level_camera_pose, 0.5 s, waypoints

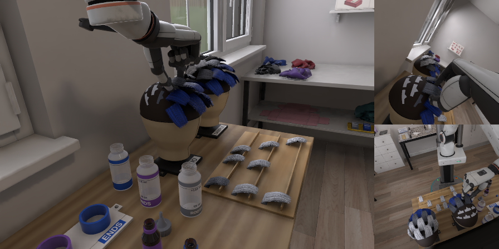R -39 158 677, 13 92 38, 50 -39 77, 17, tips 22 41 176, 22 94 178, 9 64 89, -15 61 80, -31 59 73. Base. Camera 449, -2 39 92, 100 4 0
R490540419513592538550461577017t500500500i500500500m500500500r500500500l500500500 B500500500

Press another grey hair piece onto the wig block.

R490539419512592538550461577020t500498500i500503500r500501500l501500500
